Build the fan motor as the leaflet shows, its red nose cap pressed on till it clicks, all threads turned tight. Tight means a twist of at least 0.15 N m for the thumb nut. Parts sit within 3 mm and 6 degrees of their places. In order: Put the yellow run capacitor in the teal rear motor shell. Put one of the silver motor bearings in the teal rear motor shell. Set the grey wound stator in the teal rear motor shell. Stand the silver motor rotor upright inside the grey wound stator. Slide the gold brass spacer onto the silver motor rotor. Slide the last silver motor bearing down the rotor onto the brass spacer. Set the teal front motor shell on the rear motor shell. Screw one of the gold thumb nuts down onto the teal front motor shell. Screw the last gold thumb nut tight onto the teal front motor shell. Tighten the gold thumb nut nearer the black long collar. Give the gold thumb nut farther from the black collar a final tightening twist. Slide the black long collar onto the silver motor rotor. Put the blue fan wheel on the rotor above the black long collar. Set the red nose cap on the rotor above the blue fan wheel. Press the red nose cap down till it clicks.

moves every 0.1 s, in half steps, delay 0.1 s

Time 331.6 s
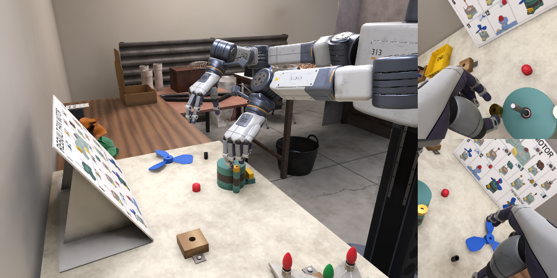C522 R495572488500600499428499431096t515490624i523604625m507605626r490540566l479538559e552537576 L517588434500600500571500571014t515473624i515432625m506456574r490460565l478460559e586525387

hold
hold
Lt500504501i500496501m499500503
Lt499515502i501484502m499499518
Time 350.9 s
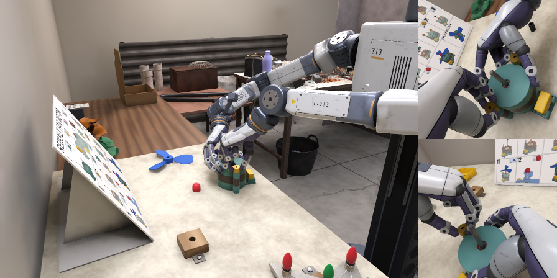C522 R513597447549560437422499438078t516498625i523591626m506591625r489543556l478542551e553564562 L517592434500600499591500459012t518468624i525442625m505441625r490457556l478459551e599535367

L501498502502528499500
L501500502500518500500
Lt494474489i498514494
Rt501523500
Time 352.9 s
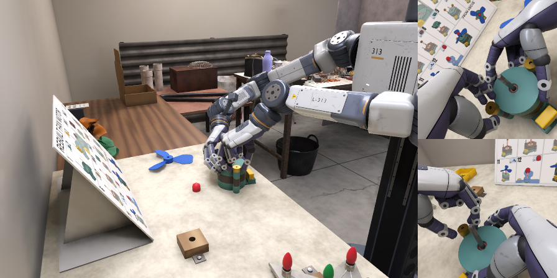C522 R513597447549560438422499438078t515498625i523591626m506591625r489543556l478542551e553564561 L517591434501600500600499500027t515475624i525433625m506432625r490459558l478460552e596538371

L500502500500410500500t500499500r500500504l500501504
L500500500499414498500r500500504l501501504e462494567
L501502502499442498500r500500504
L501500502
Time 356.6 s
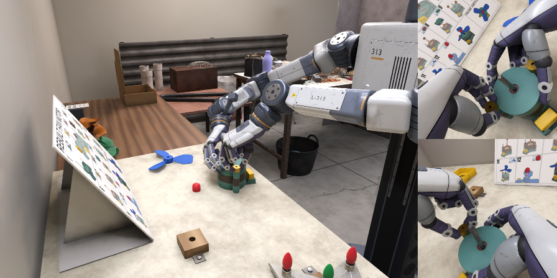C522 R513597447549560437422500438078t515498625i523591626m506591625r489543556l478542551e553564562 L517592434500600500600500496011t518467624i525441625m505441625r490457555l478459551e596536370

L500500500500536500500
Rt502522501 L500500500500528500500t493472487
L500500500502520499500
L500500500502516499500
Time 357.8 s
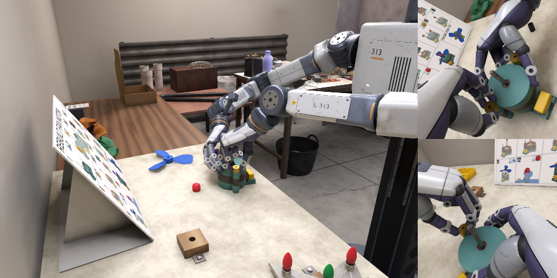C522 R513597447549560437422499438078t516498625i523591626m506591625r489543556l478542551e553564562 L517592434500600499592500461012t516467624i525440625m505441625r490457555l478459551e599536367

L501500502502512499500e500496500
L501500502502522499500
L501500502500526500500
L501500502500526500500
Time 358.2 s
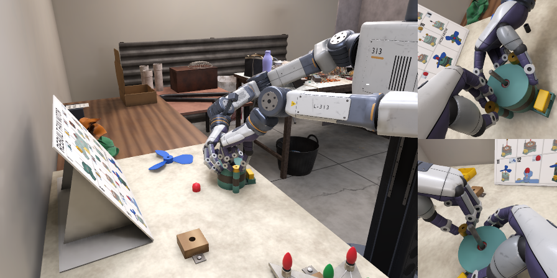C522 R513597447549560437422499438078t516498625i523591626m506591625r489543556l478542551e553564562 L517592434500600500589500454012t515468624i525440625m505441625r490457555l478459551e599536367

hold
L500500500502506499500
Rt500522501
hold
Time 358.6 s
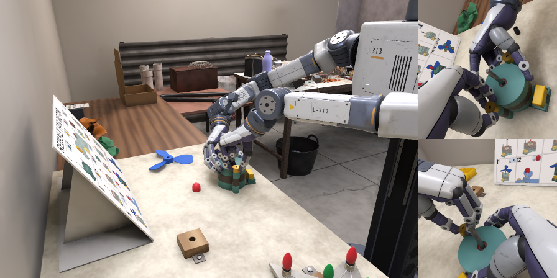C522 R513597447549560437422499438078t516498625i523590626m506591625r489543556l478542551e553564562 L517592434500600500583500445012t515468624i525440625m505441625r490457555l478459551e599536367

hold
hold
hold
L501502502
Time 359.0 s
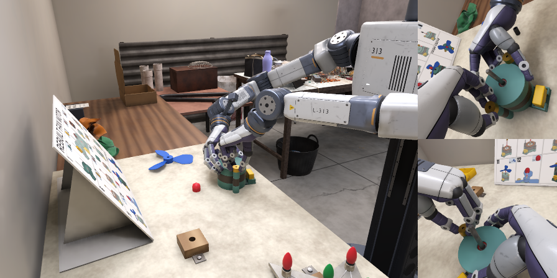C522 R513597447549560437422499438078t515498625i523590626m506591625r489543556l478542551e553564562 L517592434500600500583500445012t514468624i525440625m506441625r490457555l478459551e599536367

L501502502499502498500
hold
hold
L501502502500498500500t496477491i497512496m500511495
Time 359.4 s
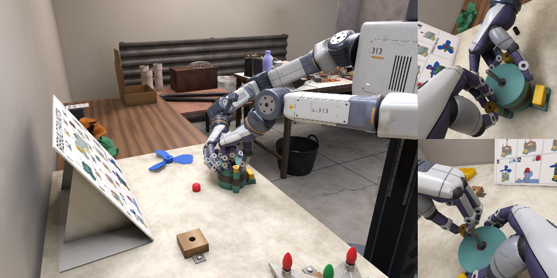C522 R513597447549560437422500438078t515498625i523590626m506591625r489543556l478542551e553564562 L517592434500600500583500444012t514468624i525441625m506441625r490457555l478459551e599536367

L501502502500490500500t498491497i499505498m500504498
L503502500502462499500t500501500i500499500m500499500e501516502
L502502499502432499500t501503500i500497500m500497500
L500502500500416500500t501505500i500495500m500496500
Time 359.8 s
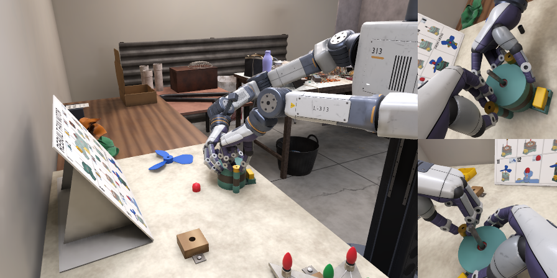C522 R513597447549560437422500438078t515498625i523590626m506591625r489543556l478542551e553564561 L517592434500600500589500455014t513469624i525440625m505439625r490457555l478459551e599537367

L499502498498412501500t502507500i500491500m500493500r500501502l501502502
L497502500498412501500t501504500i499491500m501493499r500502506l501502505
L497500500500410500500i499492501m501496500r500502504l501502505e462506557
L500500500499410498500m501500500r500503504
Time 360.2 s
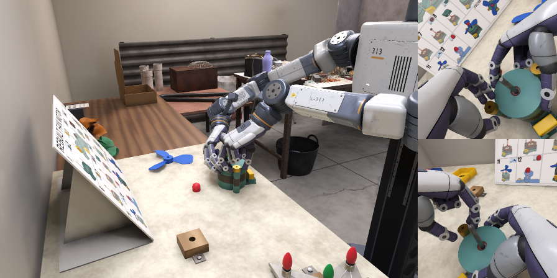C522 R513597447550560438422500438078t515498625i523591626m506591625r489543556l478542551e553564561 L517592434500600500599500517028t515475624i524433625m506432625r490458558l479460553e595540373

L500500500497414500500t500499500i500501500r500502504l500500502e461494568
L500500500497442500500i500503500m500501500l500500502
hold
L500498500500496500500t503499500r500500502l500500502
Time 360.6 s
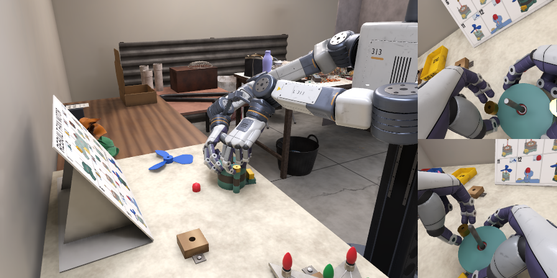C522 R513597447550560438422500438078t515498625i523591626m506591625r489543556l478542551e552564561 L517592434500600500574500567030t513476624i524430625m507432625r490461564l479461557e588540385

hold
Lr500499501
L498500501t504498500r500499501
Lt503494500i500506500m500505500
L497500503t502495500
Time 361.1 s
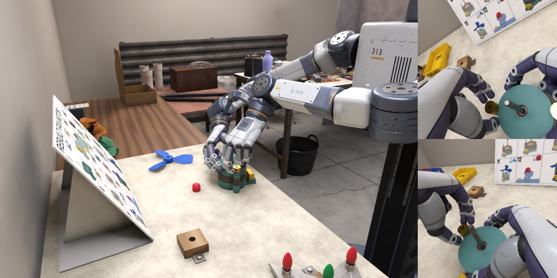C522 R513597447550560438422500438078t515498625i523591626m506591625r489543556l478542551e553564561 L517592434500600499573500568029t513476624i524432626m506432625r490460566l478461559e588540386

L494498502t502494500i500506500m500505500
Lt503493500i500506500m500505500
Lt503498500i500506500m500505500
Lm500500499
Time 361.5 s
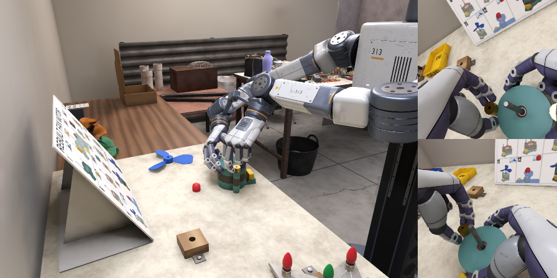C522 R513597447550560438422500438078t515498625i523591626m506591625r489543556l478542551e553564561 L517592434500600499573500568021t511474625i524439626m506438626r490460566l478461559e587540386

Lt504489497i499504498m500503498r500500499
L500500503t505478494i499507497m499507497r500500497l501499498
Lt506470490i498512495m499512495
L500500503500506500500t505472489i498513494m499513494r500500497l501499497
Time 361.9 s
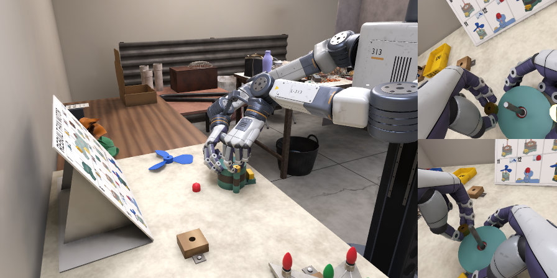C522 R513597447550560438422500438078t515498625i523591626m506591625r489543556l478542551e553564561 L517592434500600499573500568014t512469624i524441625m506439625r490460564l479460558e587540386

L498500501500522500500t505471488i497515494m499514493r500500497
L500498500502538499500m499515493r500500497l500500498
L500498500502544499500r500500497l500500498e517492464
L500500500500546500500t504473489m501513494r500500497l500500498
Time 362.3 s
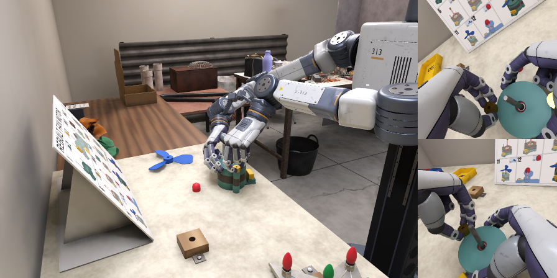C522 R513597447550560438422500438078t515498625i523590626m506591625r489543556l478542551e553564561 L517592434501600500584500554012t514468624i525441625m504440624r490460561l479460555e589539383

L500500500500546500500t501481493i497511496m501509496l500499498
L498500501500546500500t500478492i497511495m501510495r500499498l500499498
L498500501501546502500t498475490i497514494m500511494r500499498l500499498e519492467
L500500503503542500500t497472488i497516493m501512494
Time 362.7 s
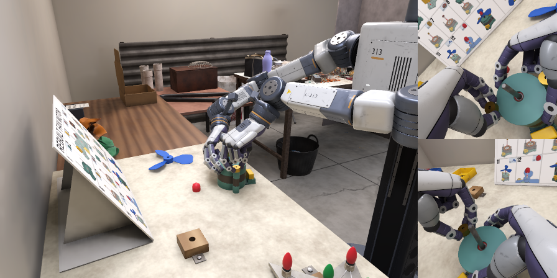C522 R513597447549560438422500438077t515498625i523590626m506591625r489543556l478542551e553564562 L517592434500600499597500523012t518468624i524441625m505441624r490459558l478459552e593538376

L500500503502530499500t495472488r499499499
L500498503500520500500
R500500500500500500500 L500500500500500500500t492472488r500498499
hold
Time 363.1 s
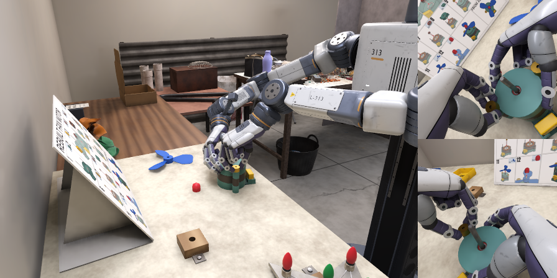C522 R513597447549560437421500438077t515498625i523590626m506591625r489543556l478542551e553564562 L516592434500600499600500504011t521467624i526441625m506441624r490458557l478458551e596537372

Lt490472488
R500500500
hold
Rt500520501i499491501m501491500 Lt494475490i496514495m500510495
Rt500509501i500496500m500496500 Lt495488496i498506498m500505498
Rt500499500i500501500m500501500 Lt500501500i500499500m500499500
Rt500497500i500502500m500502500 Lt500503500i500498500m500497500
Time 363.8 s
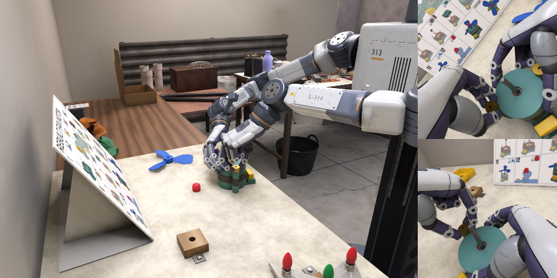C522 R513597447549561437421499438078t515498625i523591626m506591625r489543556l478542551e553564562 L516592434500600499600500508012t520468624i526440625m506441625r490457556l478459551e595537372

Rt500496500i500504500m500504500 Lt499505500i500496500m500495500
Rt500492499i500511500m500515500r500499502l500499501 Lt497507500i500492500m500492500r500502502l500501502
Ri500509500m500513500r500500504l501498505 L500500500t496505500i499492499m500493500r500503504l500501503
Rt500497499i500507499m500508500r500499504l500499503 Lt496502501i498493500m500496501r500502506l501503504
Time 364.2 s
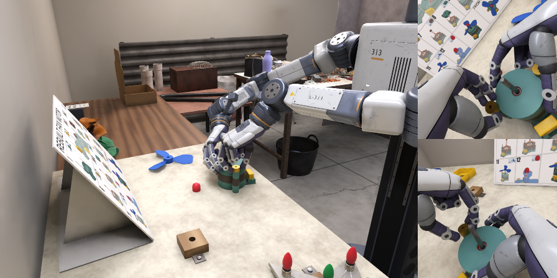C522 R513597447549560437421500438091t515492624i523598626m506598626r490543557l478542551e553564562 L516592434500600500600500507022t520473624i526436625m506436625r490458556l478459552e595537372

Rr501497504l501499505 Lt497500500i498498500l501501505
Rr500498504l501499504 Li499501500
Rr500499505 Li500502500r500500502l500500503
Rm501499500l500500502 Lr500500502
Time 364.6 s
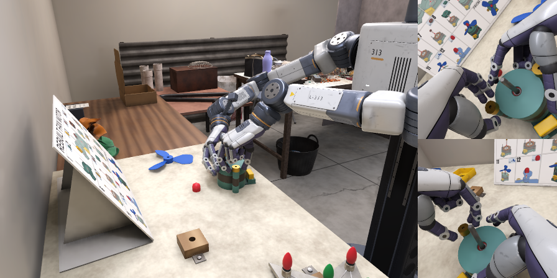C522 R513597447549560437422500438096t515489623i523603625m506606625r490540562l479540557e553564562 L516592434500600500600500507029t516475624i524430625m506431625r490460562l479461557e595537372

Rl500500501 Lr500500502l500500502
Lr500500502
hold
Rr500500501
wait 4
Rr500501501
hold
hold
hold
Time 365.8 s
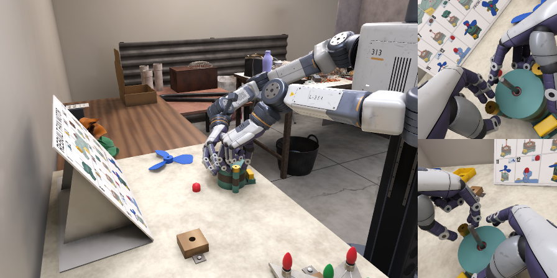C522 R513597447549560437422500438096t515489623i523603625m507605625r490540566l479539559e553564562 L516592434500600499600500507028t515475624i524431625m506432626r490460566l479461560e595537372

hold
hold
hold
Rr500499500
hold
hold
hold
hold
hold
Rr500500499
hold
hold
Rr500501500
hold
hold
hold
Rr500500501
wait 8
Rr500499501
Lt500503500i500497500m500497500
R494492508 L499490498t500515500i500485500m500485500
R486482517 L497476497504500499500t500526500i500474500m500474500
R475470532r500501500 L496476495514504498500t500531499i500470499m500469499
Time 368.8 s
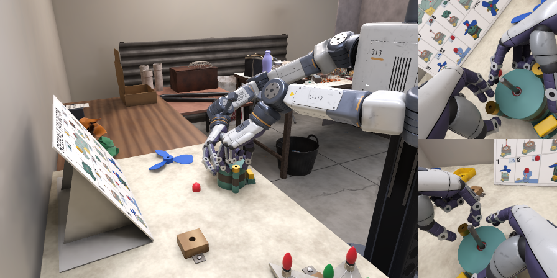C522 R513596447549560437422500438096t515489623i523603625m507605625r490540567l479539559e553564562 L516591434500600500600500507038t515480624i524426625m506426626r490460566l479461560e595537372

R467464544t500503501i500499500m500498500r500501499 L495488494526508499500i500480499m500479499
R474468538507500505500t500516501i500489500m500488500 L493500492533512498500
R490480522513498512500 L492502491534512497500
R501488510520498517500i501492499m500489500 L491502489534512497500
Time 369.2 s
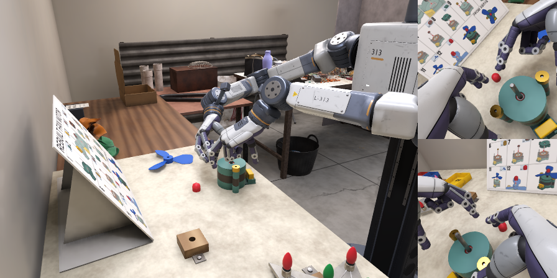C522 R507590455548562438421500438090t515494625i523599626m507601626r490540566l479539559e553560566 L515588433502599515600498502096t515510623i524396625m506396625r490460566l479461560e599539368

R505490506524498519500t500510500i501491500m500488500 L491502492534512497500
R505490503524498522500t500513500i500488500m500488500 L489502491533510498500
R507494502524498522500t500513500i500489500m500488500 L491502492533510498500
R508496501523498520500t500510500i500489500m500488500 L491504492531510497500
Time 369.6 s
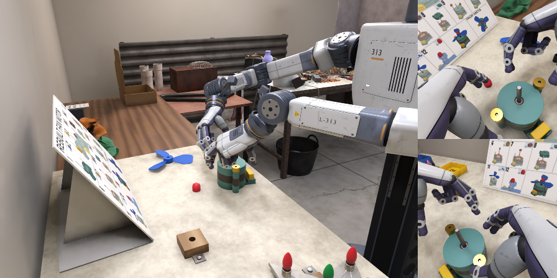C522 R507588457539577450422499437058t515511625i524584626m507585626r490540566l479539559e551554567 L513588432507592539600496492096t515511623i524396625m506396625r490460566l479461560e603545364

R508496501523498517500t500509500i500488500m500488500 L492504494531510497500
R508494501523498517500t500501499i500498499m500498499 L492504494531510497500
R507494499521498519500t500499500i500497500m500498500 L493504495531510499500
R507496499520498517500t500502500i500497500m500498500e488482489 L493504498530510498500
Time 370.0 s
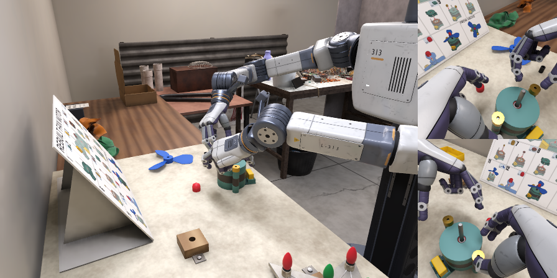C522 R509587458529589465423499436034t515522624i524572625m507572625r490540566l479539559e549550566 L512588432513580558599496484096t515511623i524396625m506396625r490460566l479461560e605553366

R508496501519498516500t500512498i499492499m499492499r500500498l500500499 L494506500529510496500
R508496501519498516500t500504500i500497500m500497500r500499500l501500500 L494506502527508498500
R507498499519498516500t500507499i500496499m500496499r500500499 L495508507523508499500
R507498499517498514500t500497501i500501501m500501501r500500501 L499510514513506500500e493512517
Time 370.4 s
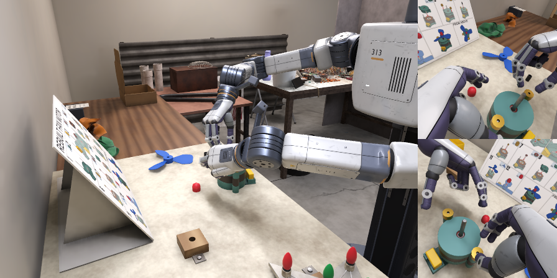C522 R510587459517596478424499435024t515528623i523567625m506567625r490540565l479539559e546547564 L511589432518566573597499477096t515511623i524396625m506396625r490460566l479461560e605560370

R507496499515498514500i500501500l500500501 L502514524504502499500
R507498499513498512500 L506514529
R507500499515498511500i500501500 L508516530
R504502499512498508500 L507514526
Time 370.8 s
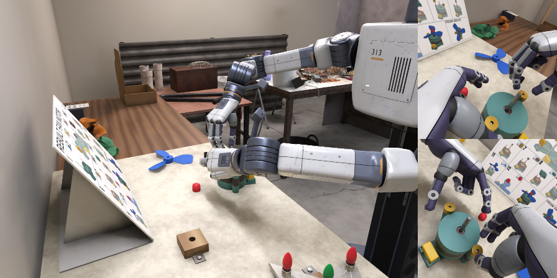C522 R511586459508599490425499433027t515526624i524568625m506568626r490540566l479539560e545546561 L511591436520561576597500474096t515511623i524396625m506396625r490460566l479461560e604563373

R506504498508500506500 L505514525
R506506498505500506500 L505512522
R504504499504500505500 L505512522
R504504499504500502500 L503510516
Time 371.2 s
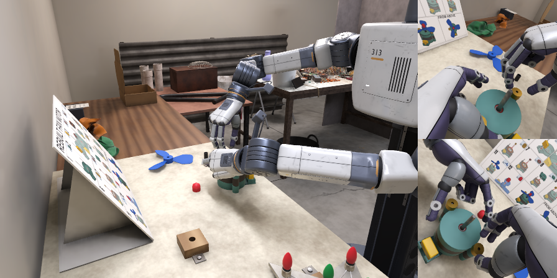C522 R512587459502600497426499433028t515526624i524568625m506568626r490540566l479539560e543546559 L513594442521561576597500474096t515511623i524396625m506396625r490460566l479461560e604565374

R503504497504498502500 L503510513
R502504499503498503500 L503508510
L502508509
L502504506
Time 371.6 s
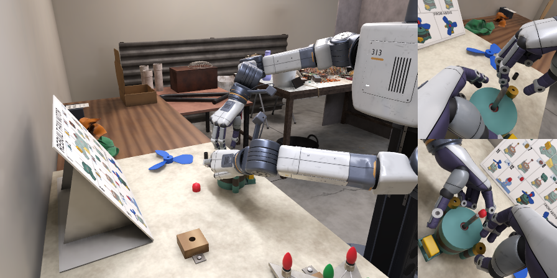C522 R512588459500600500426500432028t515526624i524568625m506568626r490540566l479539560e543546558 L513596445520561576597500474096t515511623i524396625m506396625r490460566l479461560e605566375

hold
hold
Lr499500501
hold
hold
hold
Lr500500501
hold
hold
hold
Lr501500502
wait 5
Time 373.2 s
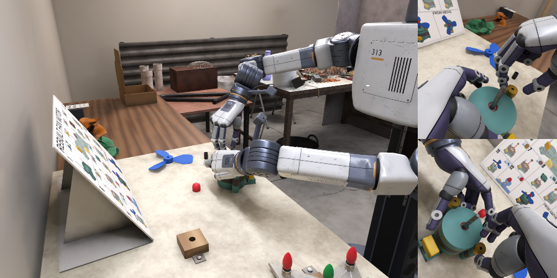C522 R512588459500600500426500432028t515526624i524568625m506568626r490540566l479539560e543546558 L514596445520561576597500474096t515511623i524396625m506396625r490460566l479461560e605566375

hold
Lr499499501
hold
hold
hold
hold
hold
hold
Lr500501500
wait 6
Lr501500500
Lt500491501i500507501m500506500
hold
Lt500492500i500506500m500506500
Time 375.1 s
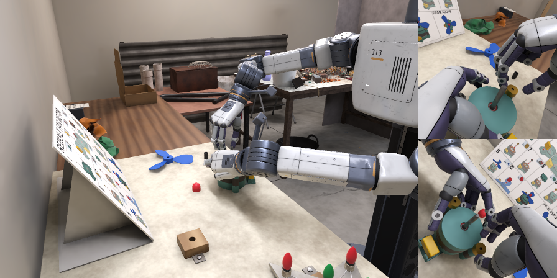C522 R512588459500600500426500432028t515526624i524568625m506568626r490540566l479539560e543546558 L514596445521561576597500474091t515506624i524401625m506399625r491460566l479461560e605566375

Lt500499500i500504500m500506500r499500500
Li500504500m500506501
Li500505500m500505500
Li500504500m500505500
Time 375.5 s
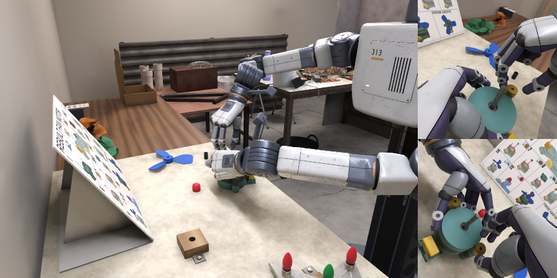C522 R512588459500600500426500432028t515526624i524568625m506568626r490540566l479539560e543546558 L514596445521561576597500474082t515504624i524407626m506407625r490460566l479461560e605566375

Lt500496501i499500500m500501500
Lt500486502i499504501m500504500r500499499l500500498
Lt500477501i499508501m500508500r500500497l501500497
Lt501473500i500512500m500512499
Lt502475500r500500497l501499497
Lr500500497
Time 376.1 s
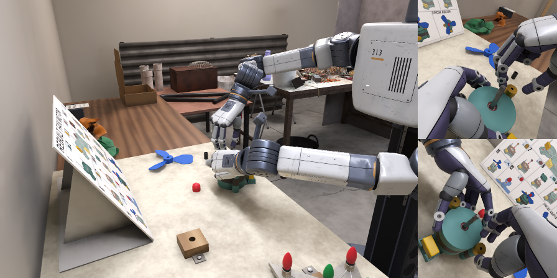C522 R512588459500600500426500432028t515526624i524568625m506568626r490540566l479539560e543546558 L514596445521561576597500474078t514500625i524408626m506408625r490460563l479461557e605566375

Ll500500498
Li499511501r500500497l500500498
hold
Lr500499497l500499498
L498500501
hold
Lr500499498l500499498
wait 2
R500514500 Lr500499499
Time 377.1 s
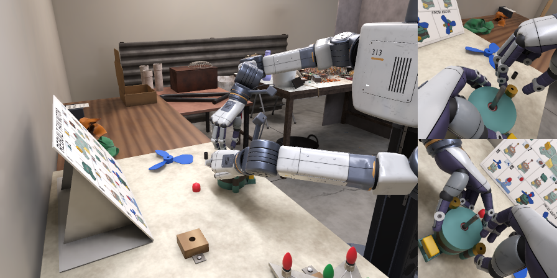C522 R512588459500600500426500432028t515526624i524568625m506568626r490540566l479539560e543546558 L514596446521561576597500474077t515501625i524409626m506408625r490458557l478458551e605566376

R501526502t500505500i500495500m500494500
R501522502
R498508501t500505500i500495500m500494500
Rt500504500i500495500m500499499
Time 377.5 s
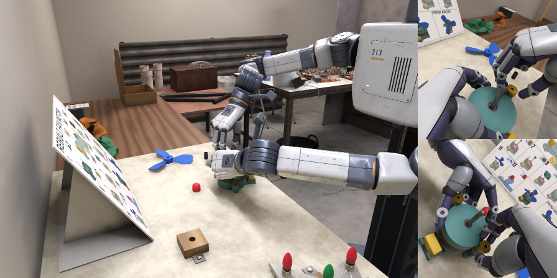C522 R513591459500600500426500432020t515529624i524565625m506564626r490540566l479539560e544547558 L514596446521561576597500474077t515501625i524409626m506409625r490457556l478458551e605566375

Rt500502500i500495500
Rt500499500i500494500
Rt500507498i499497499m500495499l500500499
Rt501518494i498493497m500490497r500500497l500500497 Lt503475500i498510500
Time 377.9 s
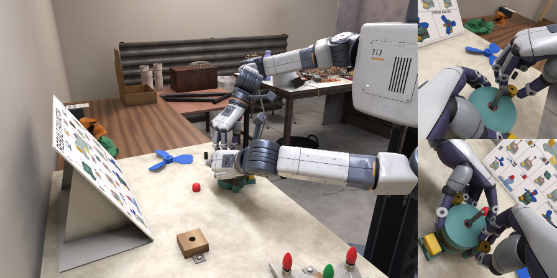C522 R512591459500600500426499432017t515530625i524560626m506564625r490540566l479539560e544547558 L514596446521561576597500474077t515501625i524409626m506408625r490457556l478458551e605566375

Rt502523492i498491496m500488496
Rm499489495r500500497l501500497
Rt502522492i499490496m499488495r500500497l501501498
Rr500500497l501501498
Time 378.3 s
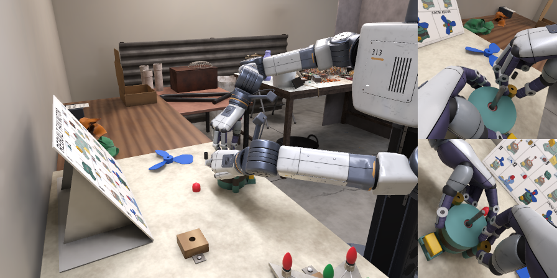C522 R513592459500600500426500432013t516533624i524559625m506562625r490540563l479539556e544547558 L514596446521561576597500474077t515501625i523409626m506408625r490457556l478458551e605566375

Rt502522491i498490496r500500497l500500498
Rt502523491r500500497l500500498
Rm500488495l500500498
R500500500501510502500r500501498l500501498
R500500500500528500500r500501498l500501498
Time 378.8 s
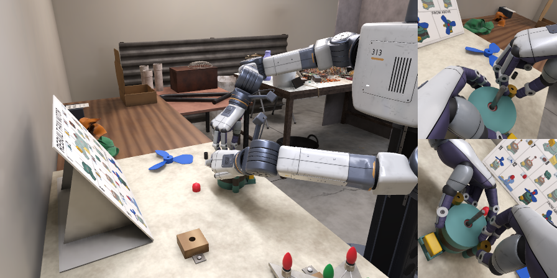C522 R513592459500600500426500432012t516533624i524559625m506562625r490540559l479540553e544547558 L514596446521561576597500474077t515501625i523409626m506408625r490457556l478458551e605566376

R500500500500540500500
R500500500500542500500e491504474
R498500501500544500500t504525490i498489496m499485493r499501499l500501499
R498500501500544500500t506528488i497487495m499483492
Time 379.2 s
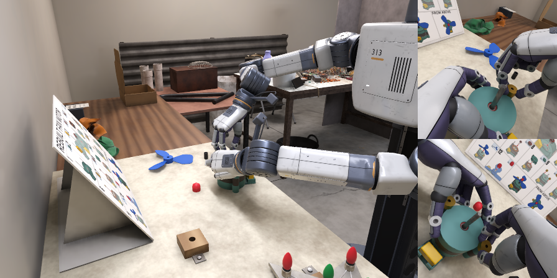C522 R513592459499600500412499452012t513534624i524559625m506563626r491541557l479541551e542549554 L514596446521561576597500474077t515501625i523409626m506408625r490457556l478458551e605566376

R498500501500538500500t508528488m499482492r499502499
R498500501500526500500t510528488
R500500503502518499500
R500500503502514499500
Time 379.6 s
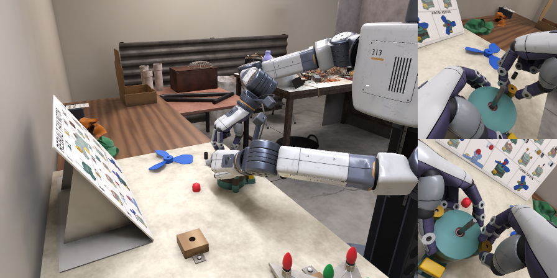C522 R513592458499600499403499477012t510534623i524558624m506563626r490542556l478542551e541551548 L514596446521561576597500474077t515501625i523409626m506408625r490457556l478458551e604567376

R500500503500514500500t512529487m499482491
R500500503500516500500
R500500503500516500500
R500500503502514499500
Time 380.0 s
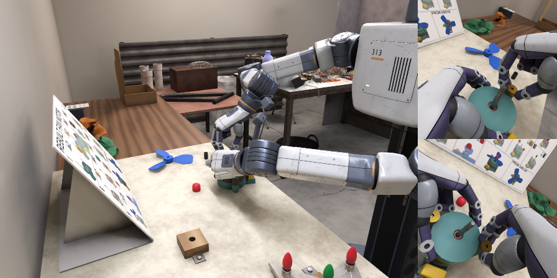C522 R513592459499600499401499488012t512534624i524558625m506564626r490543556l478542551e540552545 L514596446521561576597500474077t515501625i523408626m506408625r490457556l478458551e604567376

R500498503502514499500t505527488
R501498504502514499500t495519491i498490496m500484493
R504498502500514500500t494513494
R504498502500514500500
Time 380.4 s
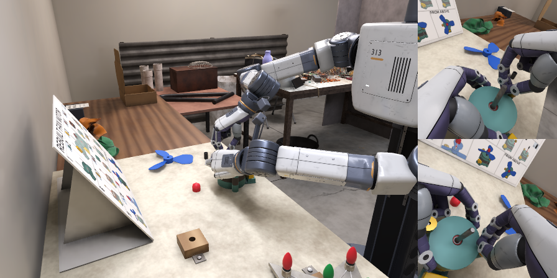C522 R512592459500600500400500498000t525549619i522555624m506560624r490543556l478542551e540553542 L514597446521561576596500473077t516501625i524408626m506409625r490457556l478458551e604567376

R504498502500520500500t494513494i499489496m499485494e496498483
R504500502500532500500t494513494
R504500499502530499500i498486495
R506500498502516499500t495514493i497485494m498486493
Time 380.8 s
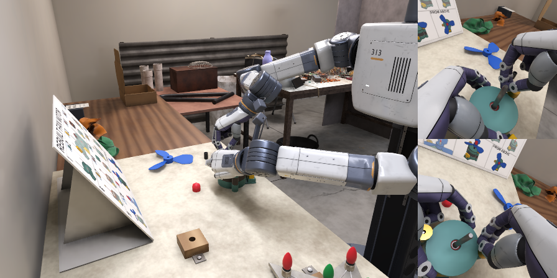C522 R512592459499600499401499515000t525550619i524557625m507557625r490543556l478542551e539553539 L514597446521561576596500473077t516501625i523409626m506409625r490457556l478458551e604567376

Rt495514493
Ri497484493m499486493
Lt501475500i500510500m499508499
R506498498i496483493
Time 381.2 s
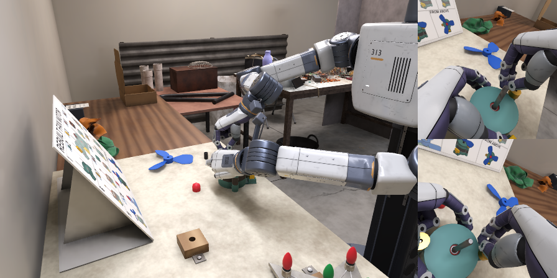C522 R512592459499600500403499523000t523551619i524558626m505555624r490543556l478542551e539554536 L514597446522561576596500473077t516502624i524409626m506410625r490457556l478458551e604567376

R503486497t496514493m499488494
R503476497
R503478497499486498500t496506497i499488495m499494496r500500502l500499501
R503490497499472498500t495489503i500499498m499507500r500498506l501499502
